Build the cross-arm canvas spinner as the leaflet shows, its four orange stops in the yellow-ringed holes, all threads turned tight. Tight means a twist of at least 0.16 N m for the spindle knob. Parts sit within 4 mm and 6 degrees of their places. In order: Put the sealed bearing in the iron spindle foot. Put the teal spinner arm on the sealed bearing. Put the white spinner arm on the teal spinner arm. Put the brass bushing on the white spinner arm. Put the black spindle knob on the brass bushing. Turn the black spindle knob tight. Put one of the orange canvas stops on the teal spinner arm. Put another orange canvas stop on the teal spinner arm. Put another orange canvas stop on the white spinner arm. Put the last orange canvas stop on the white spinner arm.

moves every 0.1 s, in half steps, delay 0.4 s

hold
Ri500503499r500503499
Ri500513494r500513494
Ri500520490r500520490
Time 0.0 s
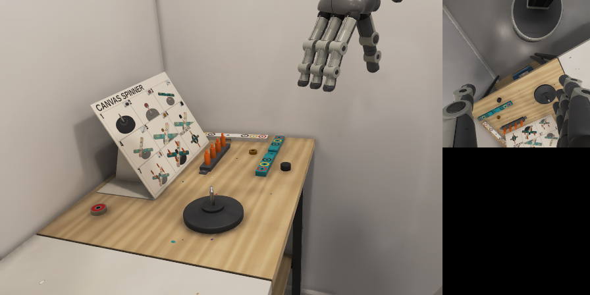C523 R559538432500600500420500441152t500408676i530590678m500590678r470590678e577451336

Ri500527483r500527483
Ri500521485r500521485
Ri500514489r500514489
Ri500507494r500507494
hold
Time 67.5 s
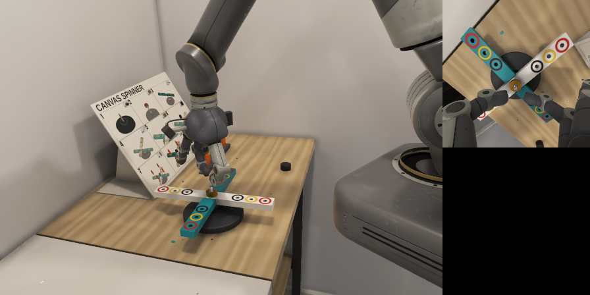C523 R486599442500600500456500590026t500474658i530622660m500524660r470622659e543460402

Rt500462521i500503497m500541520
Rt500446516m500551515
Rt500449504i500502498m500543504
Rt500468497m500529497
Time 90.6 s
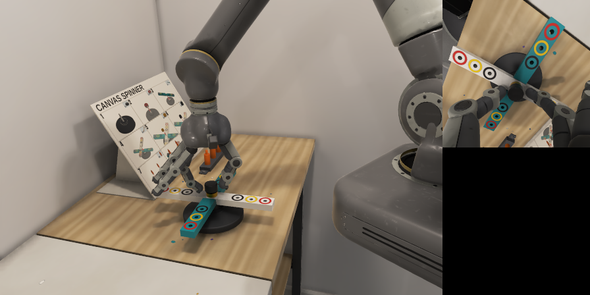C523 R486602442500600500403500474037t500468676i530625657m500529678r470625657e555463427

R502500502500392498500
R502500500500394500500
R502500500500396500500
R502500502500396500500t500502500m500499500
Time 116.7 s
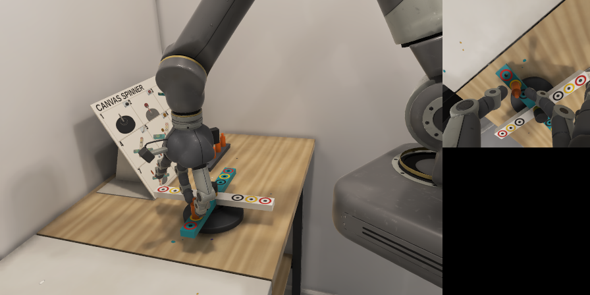C523 R478598419498600506452493587032t500471676i530625657m500527678r470624657e548458405

R507490618500552500500
R509496619500550500500
R507500620500550500500
R507506620500550500500
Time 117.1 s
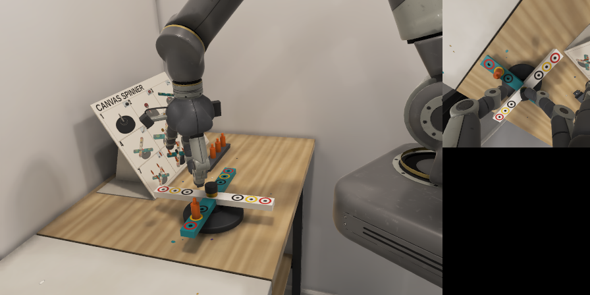C523 R479587434499600507473493596032t500471676i530625657m500527678r470624657e553456406

R507510618502550500500
R507514618502552500500
R507516618500550500500
R507520618502550502500
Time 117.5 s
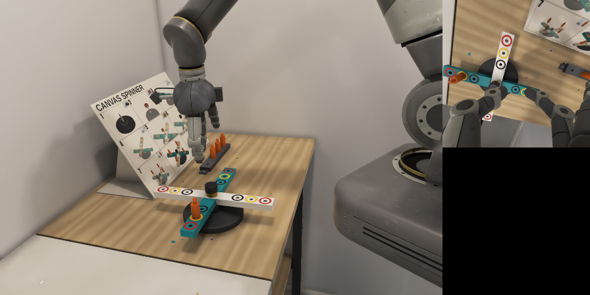C523 R481586460501600505512495599032t500471676i530625657m500527678r470624657e549460415

R507526618502550502500
R507532614502548500500
R508538612502546500500e478570566
R504544594502540502500
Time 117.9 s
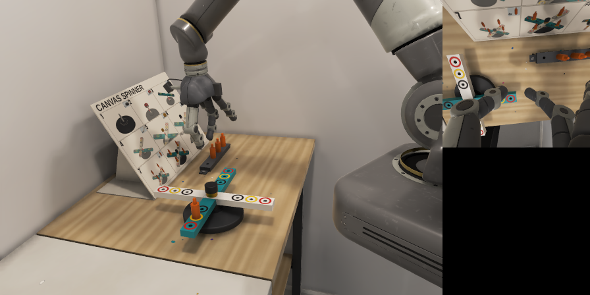C523 R482589487504600504549495587032t500471676i530625657m500527678r470624657e543469427

R505546574502532502500
R502540543502520500500
R499532520502508500500
R499516506
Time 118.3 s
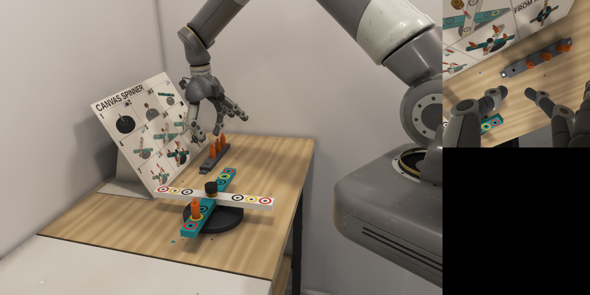C523 R484596512505600502578495563032t500471676i530625657m500527678r470624657e536483441

hold
R500500500
hold
hold
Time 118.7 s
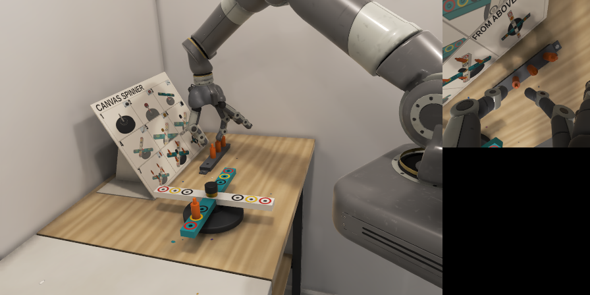C523 R484605523505600501587495549032t500471676i530625657m500527678r470624657e533494449

R500504500
R500512500
R500522500
R500528500
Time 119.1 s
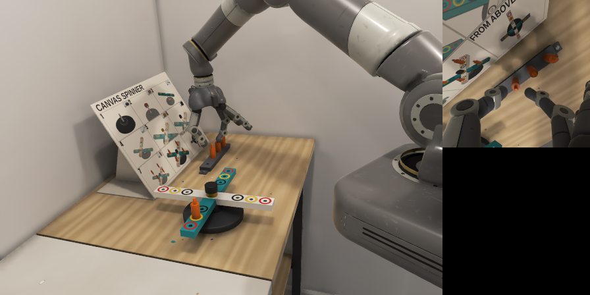C523 R485606524505600502587495549032t500471676i530625657m500527678r470624657e533494449

R500528500
R500524500
R500516500
R500510500
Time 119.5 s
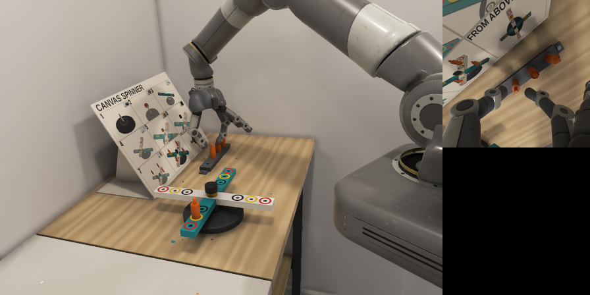C523 R485609524505600502587495549032t500471676i530625657m500527678r470624657e532496450

hold
hold
Rt500505500m500496500
Rm500495500
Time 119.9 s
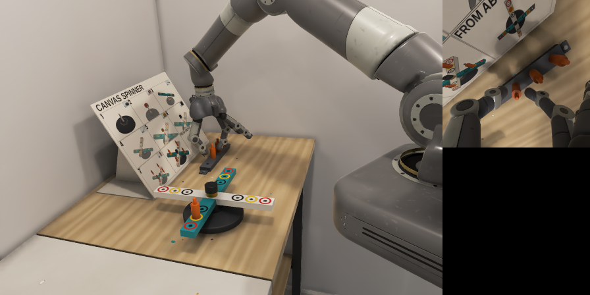C523 R484613524505600502587495549032t500471676i530625657m500527678r470624657e532498451

Rt500505500m500495500
Rt500505500m500495500
Rt500505500m500495500
Rt500505500m500495500
Rt500505500m500495500
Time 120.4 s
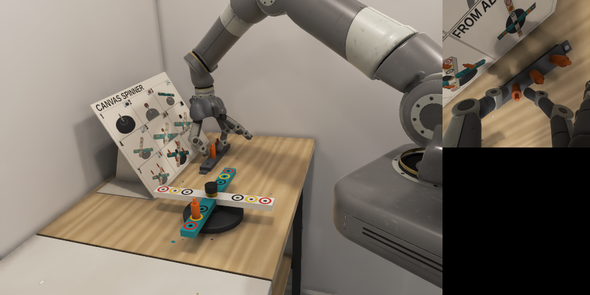C523 R484614524505600502587495549026t500474676i530625657m500524678r470624657e532498451

Rt500503499i500499501m500495498
Rt500508497i500495504m500487495r500494505
Rt500513494i500493506m500479490r500493506
Rt500514494i500493506m500479490r500492506
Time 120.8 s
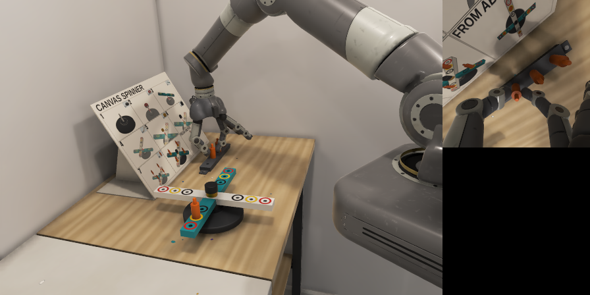C523 R484614524505600502587495549016t500479676i530625657m500519679r470624657e532498451

Rt500514494i500492506m500478490r500492506
Ri500492506m500478491r500492506
Ri500492506r500492505
Ri500492505r500492505
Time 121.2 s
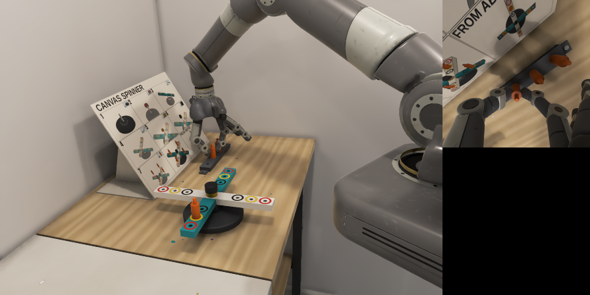C523 R484614524505600502587495549013t500481676i530620661m500517678r470619662e532498451

R500498500i500492505r500492505
R500488500r500492505
R502474498i500494503r500492505
R504454486
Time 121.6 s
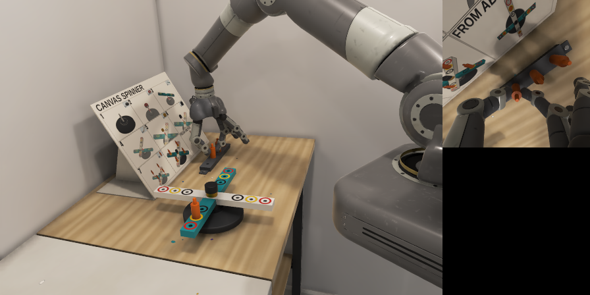C523 R484614524505600502587495549013t500481675i530611668m500517678r470609669e532498451

R508438471500498500500
R517434442500492500500i500496502
R525442413500488500500
R528454393500486500500i500496502
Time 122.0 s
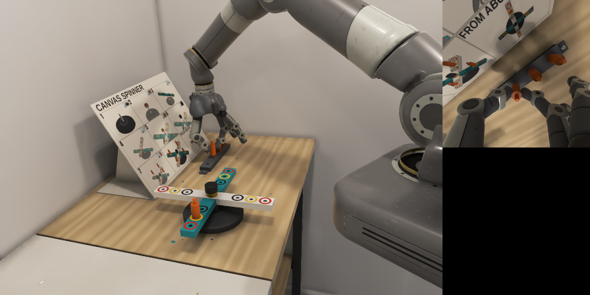C523 R485610523505600502587495549013t500481675i530602673m500517678r470600674e532497450

R531466385500486500500
R533476384498486498500
R534482382498486498500
R532488381498486498500e545448440
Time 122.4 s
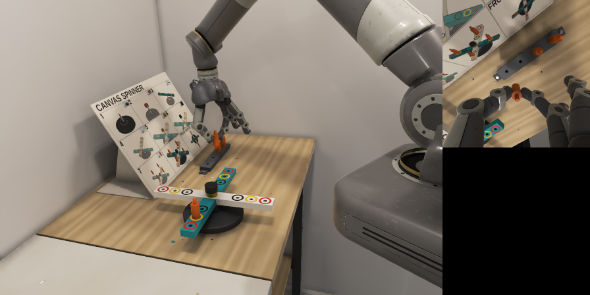C523 R489597508504600503584495554013t500481675i530598675m500517678r470598675e537481440

R532492381498484498500e545454442
R534496382498484498500
R532500381498486500500
R531504383498486500500
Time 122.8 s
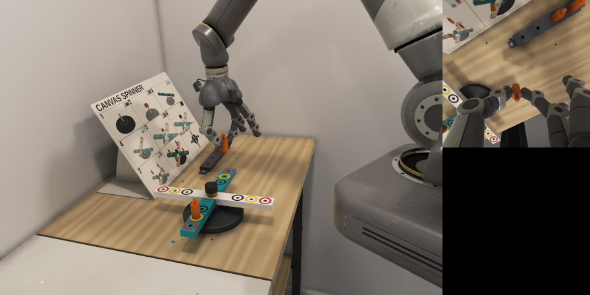C523 R496592482503600504577495563013t500481675i530596676m500517678r470598676e546465423

R533508388498486498500
R526510405498488498500
R519514424498490500500
R513516449496494499500
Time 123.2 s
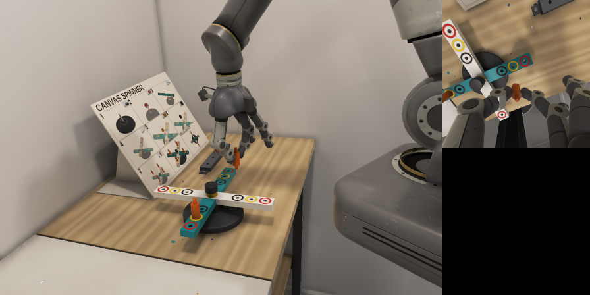C523 R503591456503600505570495572013t500481675i530596676m500517678r470598676e556456410

R508514473498496500500
R504508488
hold
hold
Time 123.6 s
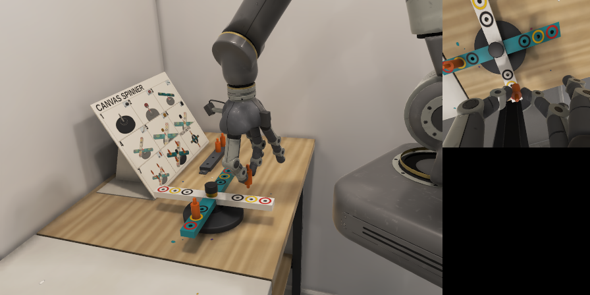C523 R509594437503600505563495578013t500481675i530596676m500517678r470598676e563452400

hold
R498508502
R498516502502500500500
R498518502
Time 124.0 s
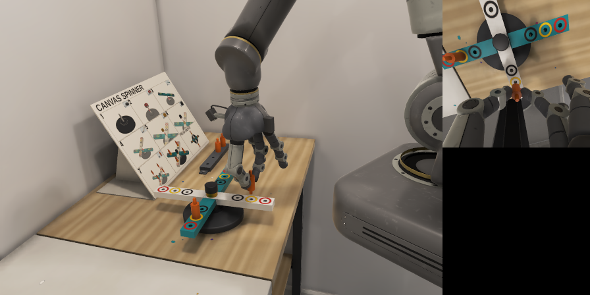C523 R509595434503600504562495578013t500481675i530596676m500517678r470598676e563451399

R500514500
R502512500
R502512500
R500508500
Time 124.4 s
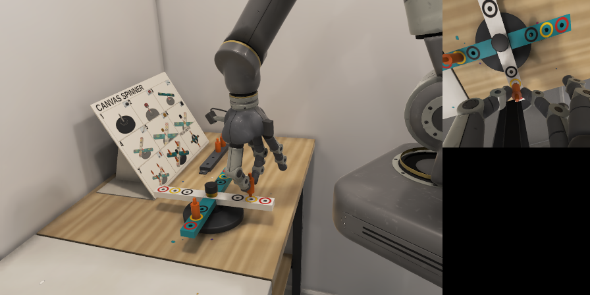C523 R509598434503600505562494578013t500481675i530596676m500517678r470598676e562452400

hold
hold
R500508500t500512495i500499500m500479491
R500514500t500509497m500485495
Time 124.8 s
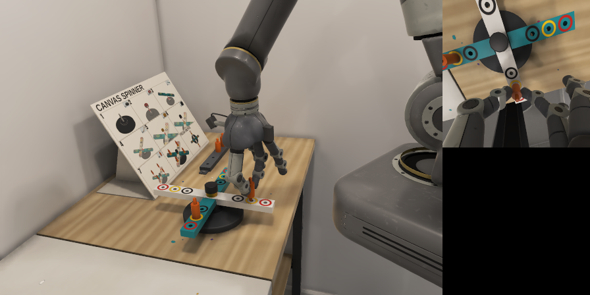C523 R509600434503600505562494578013t500481675i530596676m500517678r470598676e560453402

R500514500t500503499m500495498
Rt500499500i500501500m500500501
Rt500497500m500502500
Rt500492501i500509496m500509501r500508496
Rt500490501i500517490m500510500r500515491
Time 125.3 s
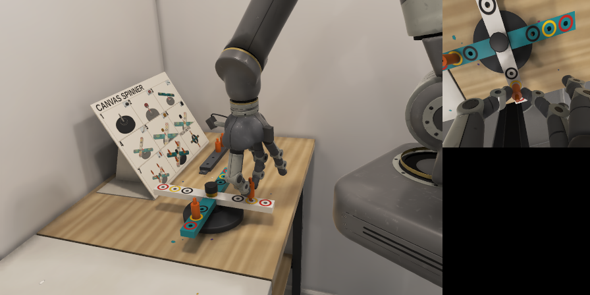C523 R509601434503600505562494578013t500482675i530595676m500518678r470598676e559453402

Ri500516490r500514491
Ri500515490r500512492
Ri500513490r500512491
Ri500510492r500511491
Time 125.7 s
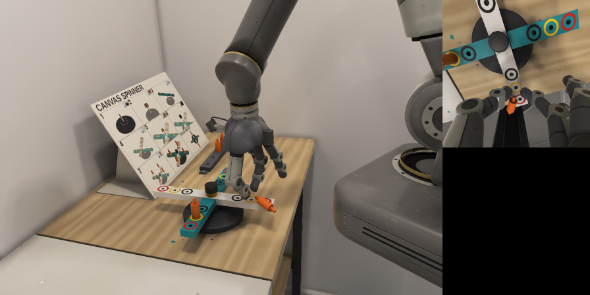C523 R509602434503600505562494578017t500479675i530598675m500519678r470600675e558454402

hold
Ri500503497
Rr500503497
Ri500501499
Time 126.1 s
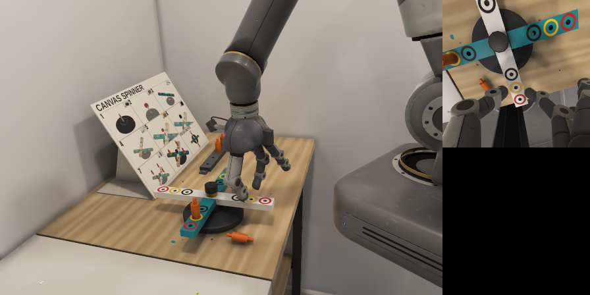C523 R509602434503600505562494578031t500472676i530618663m500526678r470617664e558453402

Rr500503497
Rr500504496
Rr500504496
hold
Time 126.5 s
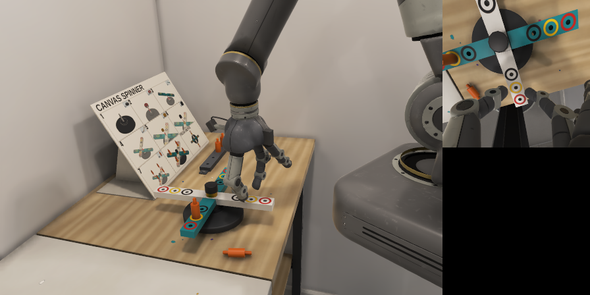C523 R509602434503600505562494578032t500472676i530623658m500527678r470622659e558453402

Rr500504496
hold
hold
hold
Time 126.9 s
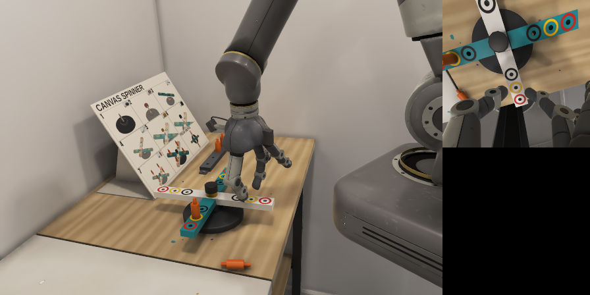C523 R509602434503600505562494578032t500472676i530624657m500527678r470622659e558453402

hold
hold
hold
hold
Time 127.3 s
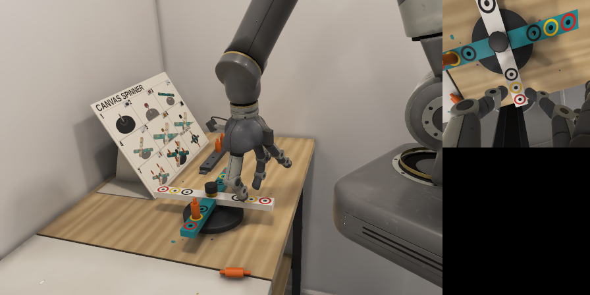C523 R509602434503600505562494578032t500472676i530624657m500527678r470622659e558453402

hold
hold
B499500500
B492500500
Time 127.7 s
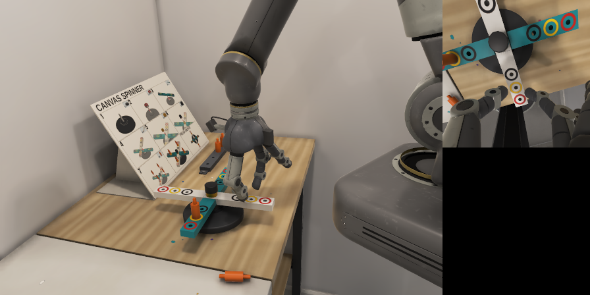C523 R509602434503600505562494578032t500472676i530624657m500527678r470622659e558453402

B478500500
B463500500
B452500500
B446500500
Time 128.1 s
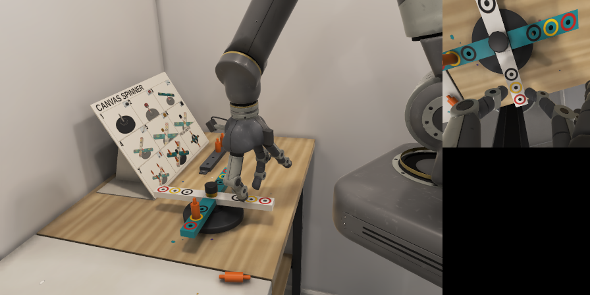C523 R509602434503600505562494578032t500472676i530624657m500527678r470622659e558453402

B445500499
B448500499
B456500500
B469500500
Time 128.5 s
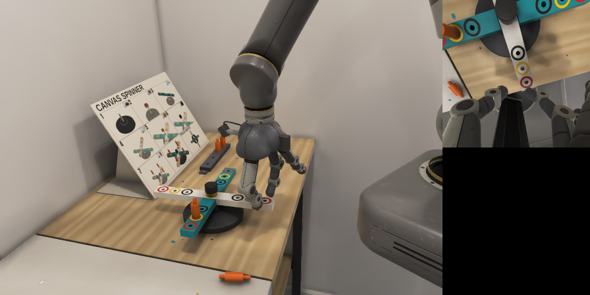C523 R518602423503600505562494578032t500472676i530624657m500527678r470622659e567453391

B484500500
hold
hold
hold
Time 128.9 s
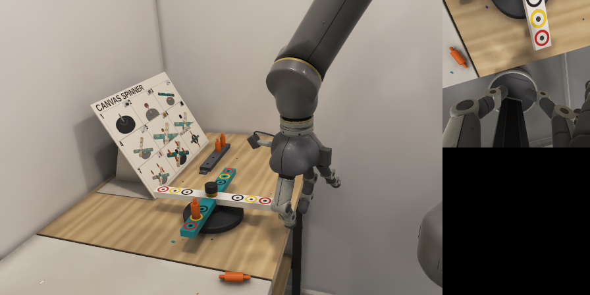C523 R532602405503600505562494578032t500472676i530624657m500527678r470622659e581453373

hold
hold
hold
R498496500500492500500t500501500m500499500r500503497
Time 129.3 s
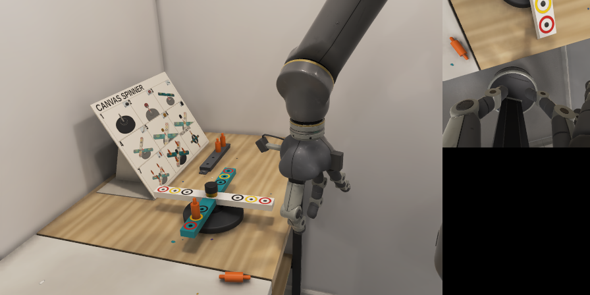C523 R534602402503600505562494578032t500472676i530624657m500527678r470622659e584453370

R494492497498480498500r500504496
R489492494498466498500
R483496493499452496500
R479498491497440493500
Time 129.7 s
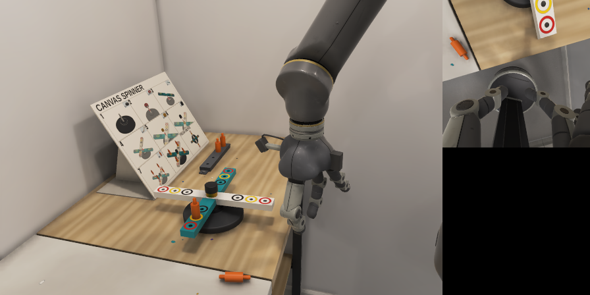C523 R534602402503600505562494578032t500472676i530624657m500527678r470622659e583453370

R477500489497430493500t500499500
R475500488499426494500
R475500488501426492500
R475502488501426492500
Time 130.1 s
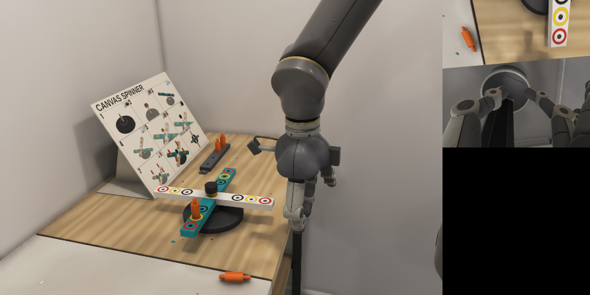C523 R532601401504600505540494591030t500472676i530624657m500526678r470622660e583454370

R475504488501426492500
R475502488503426494500
R476504486503426494500
R478504487505426495500
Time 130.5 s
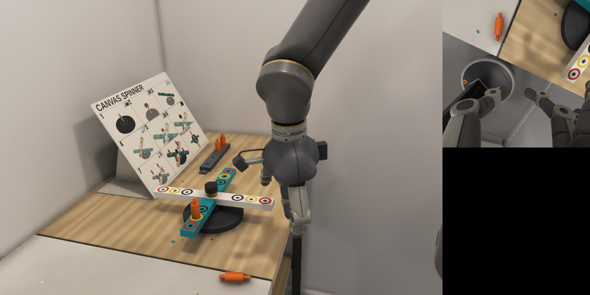C523 R527601398506600507486494599031t500472676i530624657m500526678r470622660e580455372

R477504489507426495500
R478506487507426497500
R478506487507426497500
R479506489506426499500
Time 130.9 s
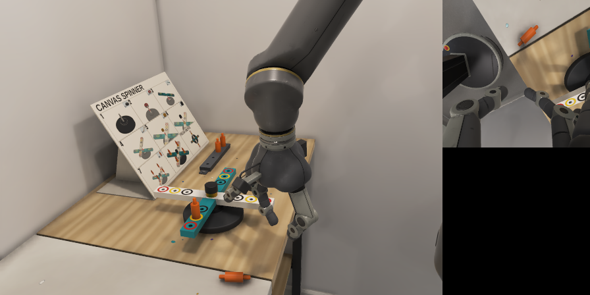C523 R521602396506599512434495575031t500472676i530624657m500526678r470622660e577456373

R477506489506428499500
R477506489508428501500
R477508489508426503500
R479508491508426503500
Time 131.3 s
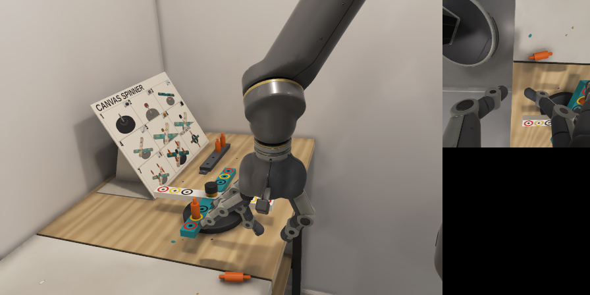C523 R516603393500598519404495526031t500472676i530624657m500526678r470622660e576457372

R481510491506426503500
R479510491505426505500
R479510491505426507500
R479512491505426507500
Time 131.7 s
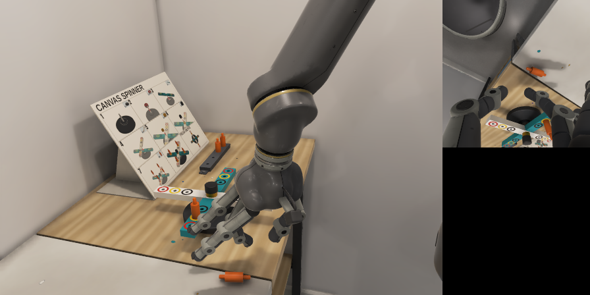C523 R510604391488597521405495469031t500472676i530624657m500526678r470622660e576457372

R477514493503430507500
R479516493501436506500
R484516496501446506500
R490516499501464504500
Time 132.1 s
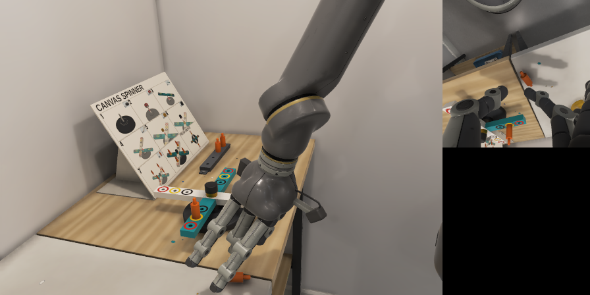C523 R506607388474595515438495422031t500472676i530624657m500526678r470622660e576457375

R492516497500478502500
R496510497500490502500
hold
R500500498500500500500
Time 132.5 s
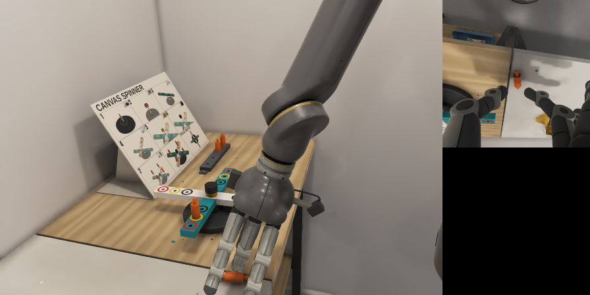C523 R501610386466594502482495402031t500472676i530624657m500526678r470622660e577461387

R500500500
hold
hold
R500504500
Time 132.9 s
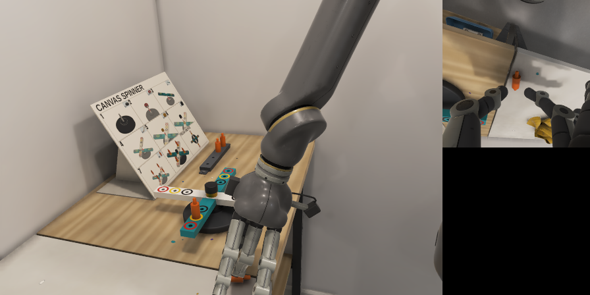C523 R500612386464593498493495400031t500472676i530624657m500526678r470622660e576463391

R500512500
R500520500500502500500
R500524498
R500524498
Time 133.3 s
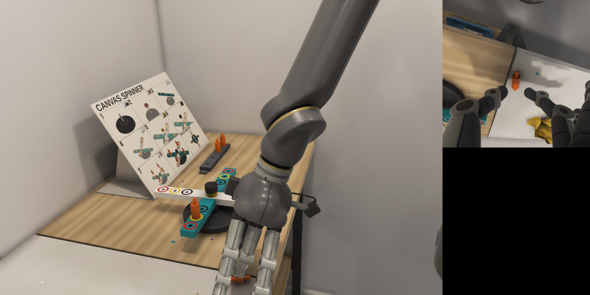C523 R500612386465594498492495400031t500472676i530624657m500526678r470622660e576463391

R500524500
R500518500
R500510500
R500506500t500504500m500497500r500503497
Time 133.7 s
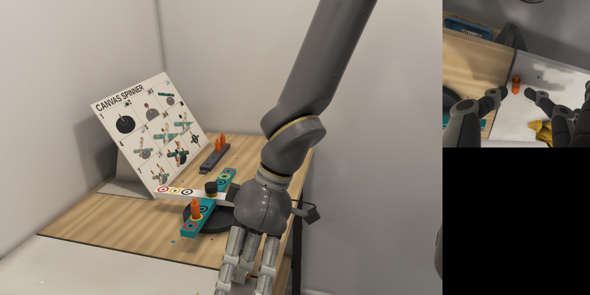C523 R500616386465594498492495400031t500472676i530624657m500526678r470622660e570464386

Rm500496500
R500506500t500504500m500496500
Rt500504500m500496500
Rt500504500m500496500
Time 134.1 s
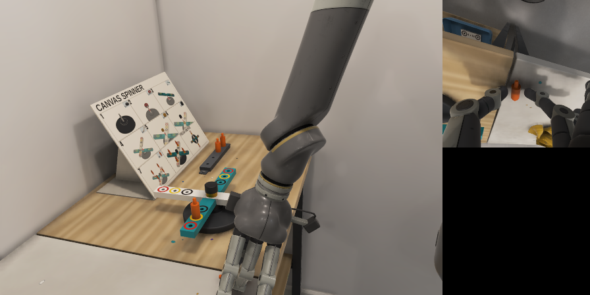C523 R500620386465593499492496400031t500472676i530624657m500526678r470622660e563465379

Rm500496500
Rt500504500m500496500
Rt500504500m500496500
Rt500504500m500496500
